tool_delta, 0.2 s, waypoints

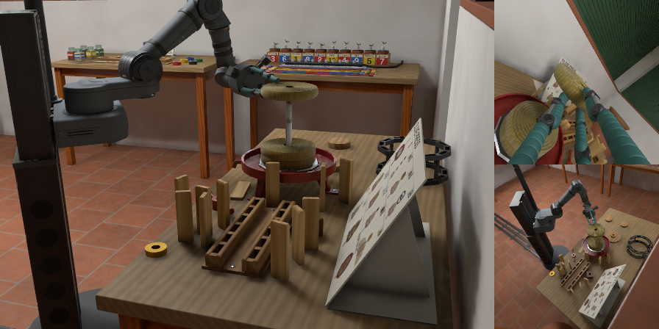R 76 276 1477, 49 1 -87, 0 -100 -1, 36. Base. Camera 556, -1 32 95, 100 2 0

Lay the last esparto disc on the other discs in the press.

R500472500501500499488 B500500500
